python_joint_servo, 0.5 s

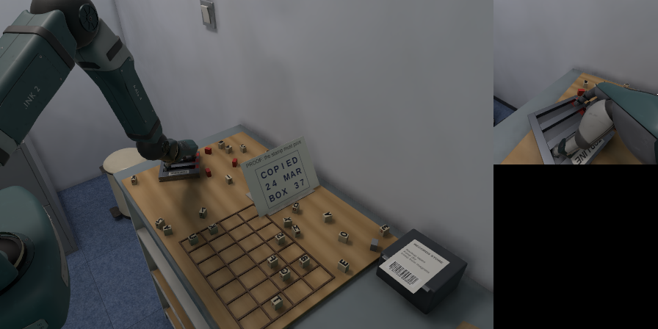R joints -37 57 107 -31 44, 518 395 35, -2 51 -86, 100 6 2, 57, tips 15 -4 124, 19 92 127, 6 44 72. Torso joints 717. Base. Camera 206 -483 655, 43 69 -58, 82 -57 -6
arm.servo_j([-0.654, 0.993, 1.862, -0.543, 0.769])
arm.gripper.move(0.057)
arm.move_thumb(0.015, -0.004, 0.124)
arm.move_index(0.019, 0.092, 0.127)
arm.move_middle(0.006, 0.044, 0.072)
torso.move(0.717)
base.move(0.000, 0.000, 0.000)

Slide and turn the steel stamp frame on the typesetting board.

arm.servo_j([-0.644, 1.002, 1.864, -0.556, 0.809])
arm.gripper.move(0.041)
arm.move_thumb(0.015, 0.003, 0.126)
arm.move_index(0.015, 0.089, 0.127)
arm.move_middle(0.006, 0.044, 0.067)
base.move(0.000, 0.000, -0.002)
